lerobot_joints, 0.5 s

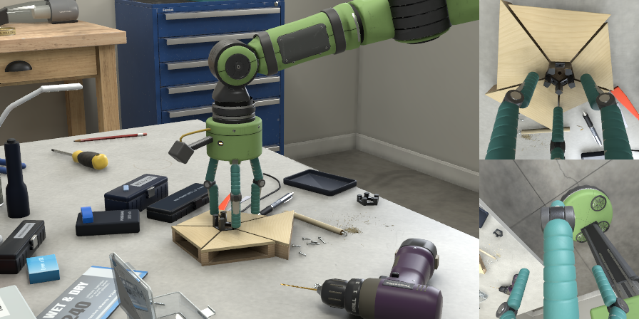R joints 107 4 -85 88 -74 97 -94, 408 66 1075, 0 0 -100, 0 -100 0, 102. L joints 76 34 108 37 89 75 50, 404 652 806, 0 0 -100, 84 54 0, 60. Torso joints 714. Camera -507 1159 1192, 84 -47 -28, -50 -87 -1
{"right_j1.pos": 106.7, "right_j2.pos": 4.1, "right_j3.pos": -84.6, "right_j4.pos": 88.0, "right_j5.pos": -73.5, "right_j6.pos": 96.9, "right_j7.pos": -94.4, "right_grip.pos": 100, "left_j1.pos": 76.0, "left_j2.pos": 33.8, "left_j3.pos": 107.8, "left_j4.pos": 37.0, "left_j5.pos": 89.2, "left_j6.pos": 74.9, "left_j7.pos": 50.1, "left_grip.pos": 59, "t1.pos": 714.4}

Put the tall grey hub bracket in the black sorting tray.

{"right_j1.pos": 106.7, "right_j2.pos": 4.1, "right_j3.pos": -84.6, "right_j4.pos": 87.9, "right_j5.pos": -73.5, "right_j6.pos": 96.9, "right_j7.pos": -94.4, "right_grip.pos": 100, "left_j1.pos": 75.8, "left_j2.pos": 34.0, "left_j3.pos": 107.9, "left_j4.pos": 36.6, "left_j5.pos": 89.2, "left_j6.pos": 74.8, "left_j7.pos": 50.3, "left_grip.pos": 40, "t1.pos": 714.4}
